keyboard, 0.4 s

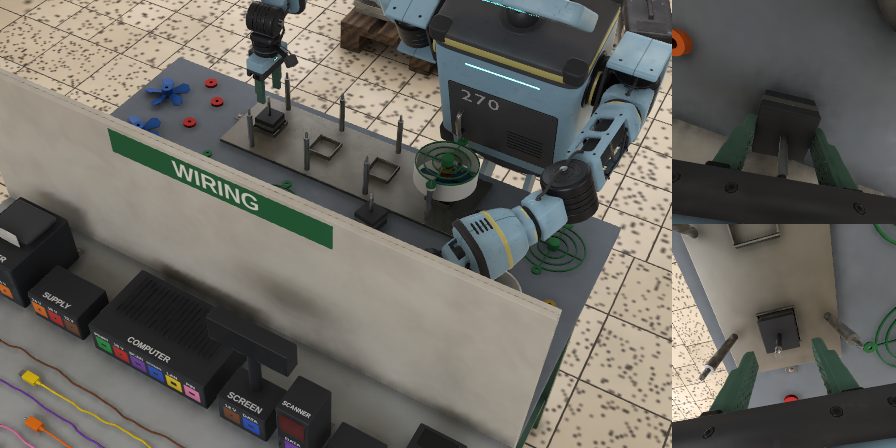R -151 1308 1682, 0 100 0, -51 0 -86, 58. L 182 1407 986, -4 99 -11, 95 0 -32, 56. Base. Camera 1445, 1 73 69, 100 -1 0

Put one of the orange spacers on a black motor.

R> d35 r24 s81 x16 L> r3 x12
